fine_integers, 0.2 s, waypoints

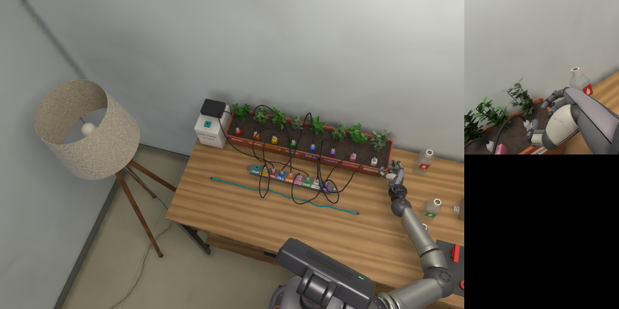R 674 -147 967, 56 78 -29, 80 -60 -8, 14, tips 16 21 90, 15 59 91, 6 37 57, -8 34 52. Base. Camera -78 6 2460, 38 27 -89, 33 -93 -15
67421,-14749,96718,-19423,-9032,-13786,1415,1593,2107,9030,1465,5889,9145,560,3675,5740,-820,3396,5192,0,0,0

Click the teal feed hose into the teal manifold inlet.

63062,-16068,100492,-19396,-9045,-13759,1471,1444,2029,8988,1462,5883,9140,560,3655,6114,-819,3370,5489,10,11,0
